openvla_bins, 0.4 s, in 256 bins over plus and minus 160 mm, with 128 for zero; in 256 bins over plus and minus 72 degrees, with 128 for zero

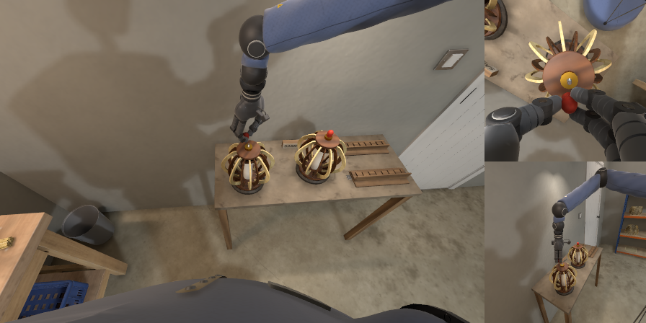R 19 -108 787, -5 55 83, -82 46 -35, 9, tips 0 -15 175, 15 17 177, -15 16 178. Base. Head 8 53. Camera 869, 0 -60 -80

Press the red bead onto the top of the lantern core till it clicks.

129 131 127 127 128 128 0 128 128 128 128 128 128 128 128 128 128 128 128 128 128
